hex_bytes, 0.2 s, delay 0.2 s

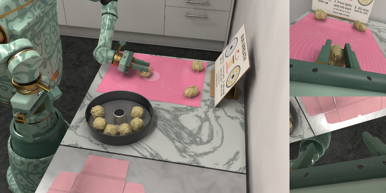R -289 656 678, 0 100 0, -26 0 -97, 110. L 6 917 1310, 96 21 -16, -17 0 -99, 30. Base. Camera 964, 0 64 77, 100 0 0

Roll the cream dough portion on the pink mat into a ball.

80080080080080080000082F8F19DC800800800BAD800800800
